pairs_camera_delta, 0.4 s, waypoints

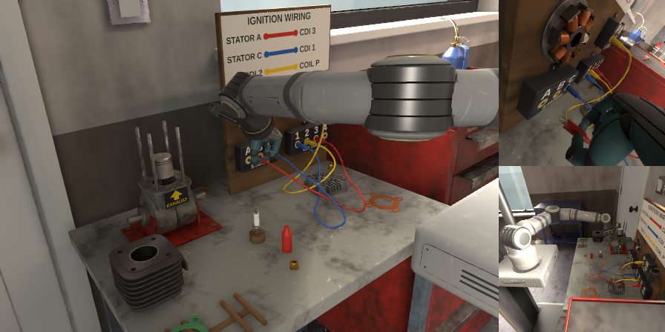R 29 -5 861, -14 82 55, 72 -30 63, 1, tips 15 29 89, 15 47 91, 6 37 53. Base. Camera 440, -5 -92 -39

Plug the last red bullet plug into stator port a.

position x=-5 y=+11 z=+40 rotation rx=-1.8 ry=+7.8 rz=+1.3 grip=-1 thumb thumb_x=+2 thumb_y=+16 thumb_z=-9 index index_x=+4 index_y=-16 index_z=-11 middle middle_x=+0 middle_y=+0 middle_z=+0 | base forward=+0 left=+0 turn_left=+0.0
